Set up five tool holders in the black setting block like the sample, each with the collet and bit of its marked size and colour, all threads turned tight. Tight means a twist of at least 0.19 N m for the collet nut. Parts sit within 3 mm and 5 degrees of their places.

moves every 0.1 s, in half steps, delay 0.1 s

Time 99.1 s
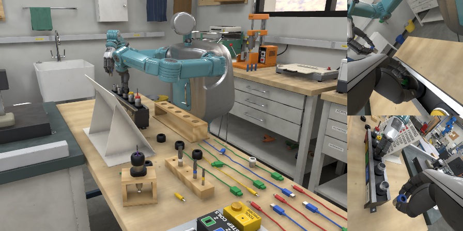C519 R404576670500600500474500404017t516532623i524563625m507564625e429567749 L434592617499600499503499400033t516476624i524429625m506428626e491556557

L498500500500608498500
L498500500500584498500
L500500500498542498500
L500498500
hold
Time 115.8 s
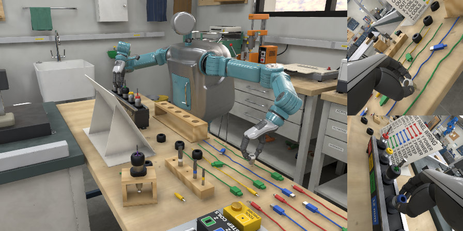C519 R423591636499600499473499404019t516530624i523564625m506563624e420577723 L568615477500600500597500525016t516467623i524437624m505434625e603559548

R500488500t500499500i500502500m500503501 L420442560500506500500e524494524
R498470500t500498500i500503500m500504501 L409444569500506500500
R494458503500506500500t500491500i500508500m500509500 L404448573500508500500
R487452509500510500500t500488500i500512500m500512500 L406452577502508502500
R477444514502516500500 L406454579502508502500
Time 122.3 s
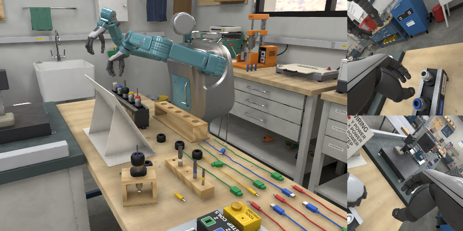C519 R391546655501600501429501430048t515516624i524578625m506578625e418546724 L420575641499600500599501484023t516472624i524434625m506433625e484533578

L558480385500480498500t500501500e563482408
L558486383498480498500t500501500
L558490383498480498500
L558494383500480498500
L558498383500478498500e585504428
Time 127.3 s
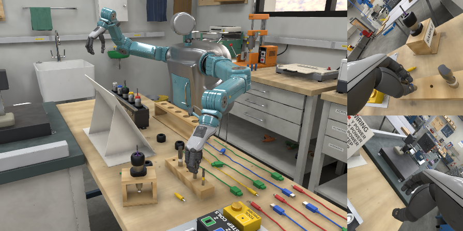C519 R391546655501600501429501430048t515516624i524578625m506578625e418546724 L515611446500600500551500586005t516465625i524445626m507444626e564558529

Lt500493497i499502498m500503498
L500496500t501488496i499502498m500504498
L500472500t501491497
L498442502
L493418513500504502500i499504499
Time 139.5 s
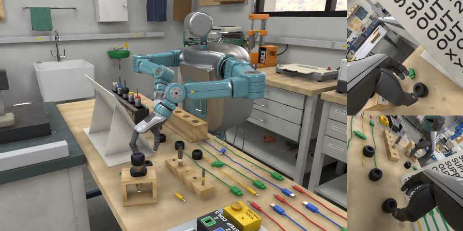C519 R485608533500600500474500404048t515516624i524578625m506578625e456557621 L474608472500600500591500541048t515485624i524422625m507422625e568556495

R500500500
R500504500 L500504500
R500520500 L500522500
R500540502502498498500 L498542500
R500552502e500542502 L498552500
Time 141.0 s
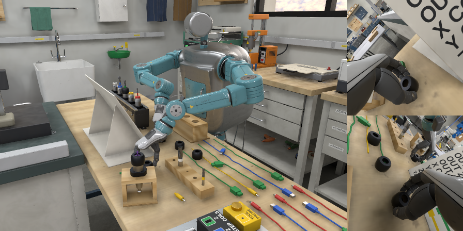C519 R484623533500600500473501404036t516521624i524572625m506571625e457570622 L474623472500600500591500541036t515480624i524429625m507429625e566560495

R499458510500496500500t501516496 L501440506500492500500t501484497i499508499m500506498
R496446536500486500500t501516496i499490498m500491498 L504416520500482500500t501483496i499509498m500508497
R494440566500476500500t501517496i499489498m500490498 L508404537500472500500t501482495m500509497
R485438589500468500500t501520495i499488497m500489497 L510402559500468500500t502479494i499511497m499510496
R478436602500464498500t501523494i499487497m500488496e435466592 L512410578500466500500t502477493i498512497m499511496
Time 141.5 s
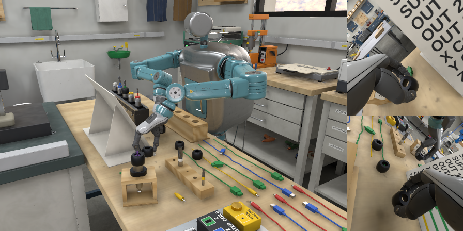C519 R483611543500600500485500401033t516523624i524571625m506571625e448564632 L475605478500600500584500555033t515478624i524430625m507429625e569554495

R473438608500462498500t502524493i498486497e440466603 L513422590500466500500t502476493i498513497e487464505
R467440609502462500500i498487497 L510432598502466500500e471460505
R463442609502462500500 L506440605502468498500e453460507
R457442606502462498500 L503448609500468498500e437458512
R451444606502462498500 L499454610500466498500
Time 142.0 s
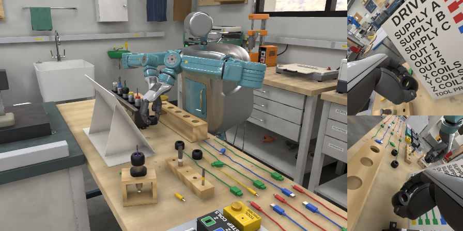C519 R475595571500600500520500402033t515523624i524571625m506570625e435557661 L478586503499600500563501578033t515477624i524430625m506429625e561544497

R448444603502462498500 L495456612500466498500
R444448603502462498500 L489462615502466498500e401436544
R438450600500462498500 L484466617502468498500e407406565
R434450598500462500500 L480468617500468498500e413392586
R430450596502462500500 L477472614500466498500e419392607
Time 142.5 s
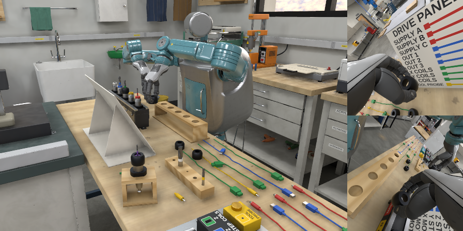C519 R460581598500600500551499414033t515523624i524571625m506570625e435556686 L476575532499600500537500593033t515477624i524430625m506429625e538525510

R424454593502462500500 L471478614500466498500e428400623
R421456591502462498500 L463480611500466500500e434418634
R417460588502464498500 L457484610500466500500e435450632
R411464584500464500500 L451488606502468500500
R410472578500464500500 L446496599502470500500e420530597
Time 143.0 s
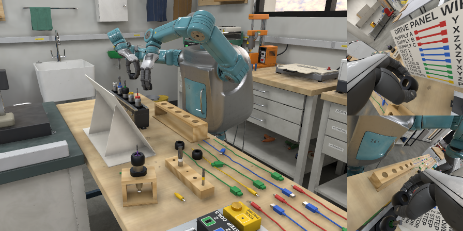C519 R442571620501600500575499434033t515523624i524571625m506570625e436555694 L468570559500600500509500600033t515477624i524430625m506429625e523508538

R413484570502466500500e499482488 L443502589500470502500e418560580
R433500550502472500500e499480490 L451510568500476502500e433562564
R455512530502482502500e499488492 L465516545500484500500
R479512514502490502500e499498494 L482512520500492500500
Re498498496
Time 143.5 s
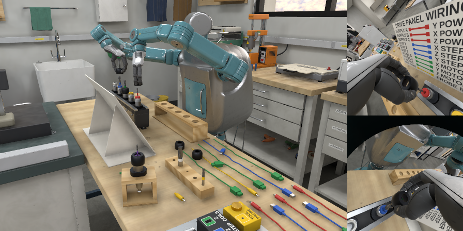C519 R423569635501600500590499456033t515523624i524571625m506570625e436552693 L455572580500600500485500599033t515477624i524430625m506429625e506519559

hold
hold
R500518500e503500510 L500518500e493518487
R502536500500502502500e504502520 L500538500502500500500e486532481
R502544500e504510520 L500548500e485532484
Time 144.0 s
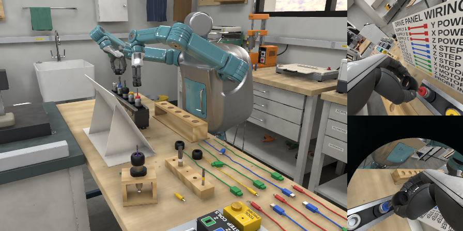C519 R422571636500600500590500457033t515523624i524571625m506570625e436552693 L454574581500600500484500599033t515477624i524430625m506429625e504521559

R500544500e503516514 L500546500e489526489
R500544500e503518510 L502546500e489532489
R500542500 L500544500e487538487
R500540500 L500538500
R500538500 L500530500
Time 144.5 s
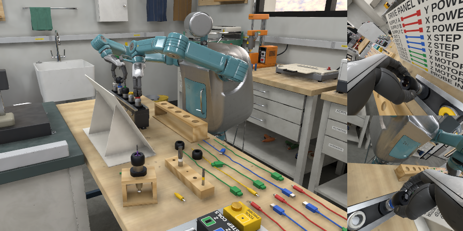C519 R423582636499600500590501457033t515523624i524571625m506570625e437556697 L454586581500600501484499599033t515477624i524430625m506429625e501530555

R500532500 L500516500
R502528500500508500500 L500504500500506502500
R500516502500544500500e516502542 L500500500500544500500
R500504502500584500500e531502573 L500500500500584500500e518498443
R500502502500604500500 L500500500500602500500
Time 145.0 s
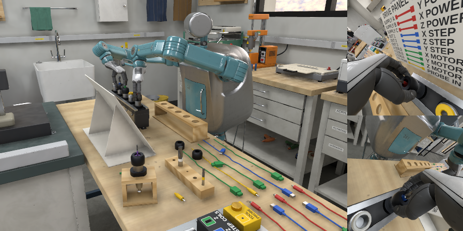C519 R423590636499600500579501439033t515523624i524571625m506570625e441559706 L454590581500600500505500600033t515477624i524430625m506429625e502531549

R500502502500608500500 L500500500500606500500e538486421
R500502502500608500500 L502500500500606500500
R500502502498608500500 L502500500500606500500
R500502502498606500500 L500500500502604500500
R500502502500604500500 L500500500502602500500
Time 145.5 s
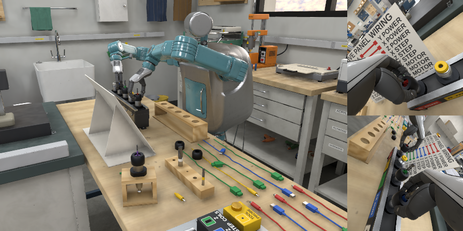C519 R423590636500600501493501400033t515523624i524571625m506570625e452558724 L454590581499600500586501552033t516477624i524430625m506429625e513532528

R500502502500602500500 L500502500500602498500t500476493i498514496m500510497
R502502502500602500500 L500502500500602500500
R502502500500600500500e477490472 L500502498500598500500
R500502500500598502500 L500500498500594500500
R500502500500596502500 L500500498500594498500
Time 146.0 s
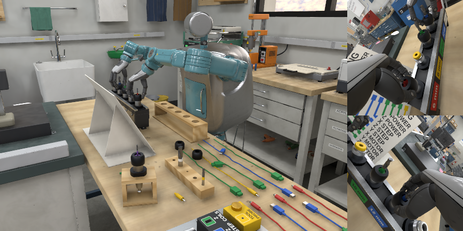C519 R423590636501600500422501438033t515523624i524571625m506571625e451557723 L455590581499600500596501471033t515477624i524430625m506429625e522540515

R500502500502594500500e451486423 L498502498502594498500e492538497
R500502500502596500500e452478413 L498502498500594500500
R502502498502602500500e459458408 L498500500500600500500
R500504498502606498500t504524493e471434407 L498500500500606500500
R500502498502606500500e487408410 L498500500500608500500
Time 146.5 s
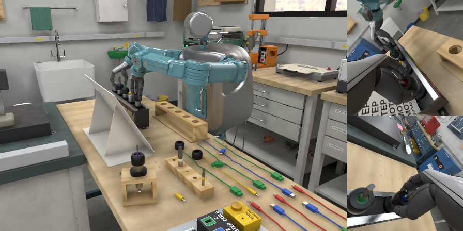C519 R423590636500600499405500531033t515523624i524571625m506571625e438547699 L454590581500600500530500405033t515477624i524430625m506429625e515552518

R500502500502608500500e500410416 L498502500498608500500
R500502500502608500500e508420420 L498500502498608500500
R498502500502596500500e513434431 L498500502498594498500
R498502500502558500500 L498500502498556498500
hold
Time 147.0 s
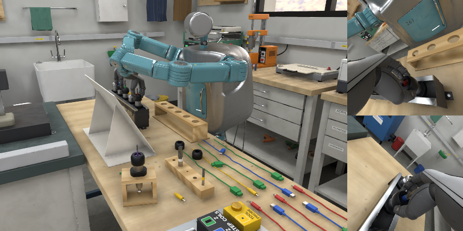C519 R423591636500600500460500592033t516523624i524571625m506570625e440530682 L454591580499600501448501415033t515477624i524430625m506429625e503553535

hold
Rt503522494i499488497m499490497e504490500 Lt501479494i499513496m500510497
Rt501510498i499494499m500495499 Lt500490498i499506499m500504499
R498502500500498500500t500499500i500501500m501500500 Lt500501500i500499500m500499500
R498502500500490500500m500501500 L500500500498492500500
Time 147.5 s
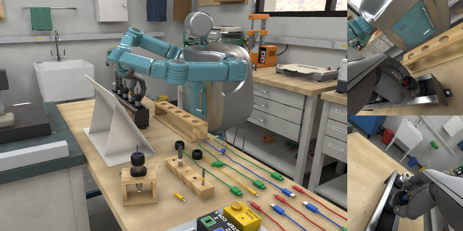C519 R423591636499600500468500595033t515522624i524571625m506570625e440528681 L454591581500600501441501419033t515477624i524430625m506429625e501553538

R498502500500456498500t500499500i500502500m500502500 L500502500500456500500t500501500i500498500m500498500
R500502500500418498500t500499500i500502500m500502500e510492545 L498502498500418500500t500501500i500498500m500498500
R502500500500398500500t500497500i500504500m500504500 L500500498500398498500t500503500i499497500m500496500
R502498502500394500500t500496500m500505500 L502498500500392498500t500504500i499496500e567488416
R500498502500394500500t500497500m500503500 L502500500502392500500
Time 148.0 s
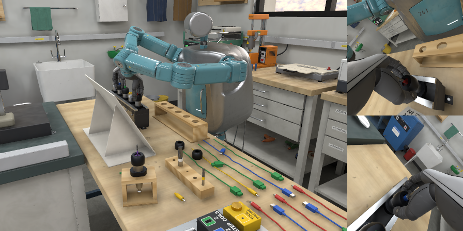C519 R423591636500600500426500567040t515519624i524574625m506574625e442527689 L454591580499600500487499401039t515480624i524426626m506426625e509554525

R500500502500396500500i500501500e526528601 L502500500502392500500i500498500
R500500500500402500500 L502500500502398500500e550438467
R500500502500406500500 L502498502502406500500
R500502502500410498500 L502500502502412500500
R500500502498414498500 L502500500502414500500
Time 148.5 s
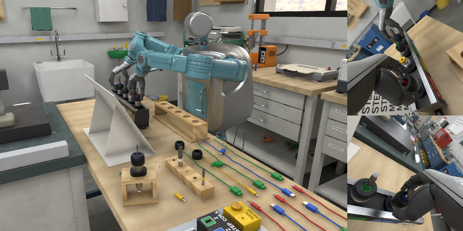C519 R423591636499600501402500481045t515517624i524576625m506577625e449536714 L455591580500600499572500431045t515483624i523423626m506423625e523542513

R500500502498414498500 L500500500502414500500e486482519
R498500502500412500500 L500500502502410500500
R496502500500410500500 L498500502502406500500
R498502502500408498500 L498500502500406500500
R498500502500406500500 L500500500500406498500
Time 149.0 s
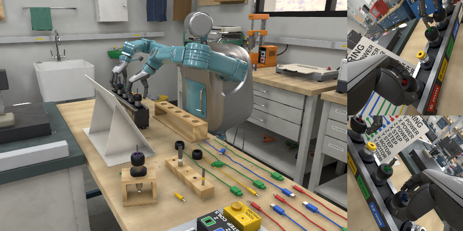C519 R423591636500600501446501416045t515517624i524576625m506577625e455546726 L455591581500600501600500505045t515483624i523423626m506423625e519534519

R498500500500404500500 L500500500500404498500e450478579
R498500500500398500500 L500500502498398498500e453472590
R500500500498394500500 L500500502498394498500
R500500498498392498500 L500500502498392500500
R500500498500392500500t500505500i500495500m500495500 L500502500500392498500t500495500i500506500m500505500
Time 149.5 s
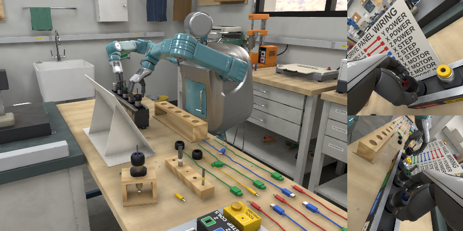C519 R423591637500600500533501406045t515517624i524576625m506577625e449546718 L454590581499600501558500582045t515483624i523423626m506423625e507529540

R500500498502392500500m500490500 L500502500500392498500i500510500
R500500498502416500500t500505500i500495500m500495500 L500500502500416500500t500495500i500505500m500505500
R500500500502458500500t500504500i499500500m500501500 L502500502500460500500t500496500i500502500m500505500
Rt500501500i500501500 L502500502i500503499m500502499
R500500502t500508499i499495499m500494499 Lt501487498i499509498m500506498
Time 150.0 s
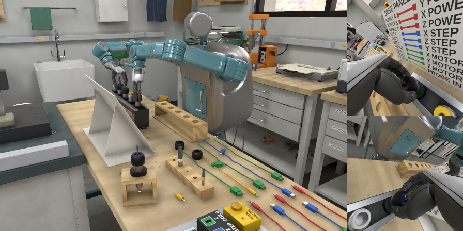C519 R423591636500600500590500456037t515521624i524574626m506573625e439546700 L454591581499600501483499599036t515479624i524428626m506428626e499534554

R500502500500522500500t501517496i499489498m500487497 L500500502500524500500t502481496i499513497m500509497
R500502500500564500500t502524493i499485497m499483495e523496555 L500500502500566500500t502479495i498514497m500510497
R500500502500596502500t502524493i499487497 L500500500500596500500t501484496i498511497m500508497
R500500502500608502500t502525493i498487497 L502500500500606500500t501483495i498511497
R500500502500608500500 L502500500500606500500t501480495i498513497m500509497e542482424
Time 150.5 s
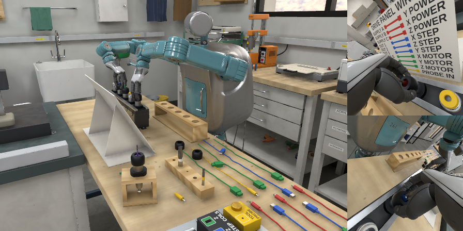C519 R423591636500600501566501425033t515523624i524571625m506570625e444545710 L454591581500600501524499597033t516477624i524429626m506429625e502531547

R500500502498608500500i498487497 L502500500500606502500t501478494i498514497m500510497
R500500502498606500500 L502500500500604500500t501477493i498515496m500511496
R500500502498600500500e534500538 L500500500500598500500
R502502500500596502500 L500500500500594500500
R502502500500594502500t503523493 L500500498500592500500
